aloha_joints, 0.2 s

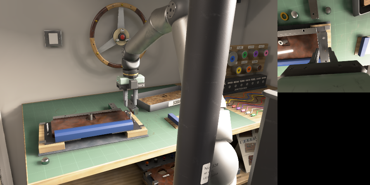R joints 16 28 16 94 -9 59 7, 574 -42 960, 0 0 -100, -8 -100 0, 30. Torso joints 467. Base. Camera -287 352 1333, 84 -43 -32, -44 -90 2
[0.284, 0.489, 0.278, 1.643, -0.152, 1.026, 0.124, 0.27, 0.467, 0.000, 0.000, 0.000]

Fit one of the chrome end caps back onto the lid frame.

[0.280, 0.491, 0.277, 1.655, -0.152, 1.015, 0.129, 0.00, 0.468, 0.000, 0.000, 0.000]
